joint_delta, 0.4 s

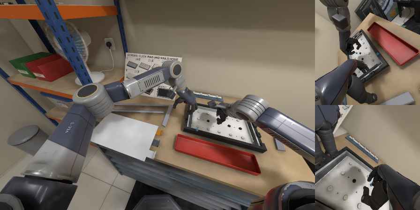R joints 78 84 -83 117 52 -77 60, 470 -338 78, 6 -3 -100, 93 -35 7, 9, tips 17 30 107, 18 64 108, 6 43 74, -10 41 65, -21 39 59. L joints -8 95 -84 50 107 -75 -54, 513 -153 109, 19 12 -98, 29 94 17, 70, tips 14 -4 125, 23 -89 125, 6 -89 125, -10 -40 66, -22 -39 60. Torso joints 492. Base. Camera 116 -5 512, 73 -2 -68, -3 -100 0

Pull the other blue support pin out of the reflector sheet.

R541470475390503603380501t500500500i500500500m500500500r500500500l500500500 L501500500500500500500500t500500500i500500500m500500500r500500500l500500500 B500500500
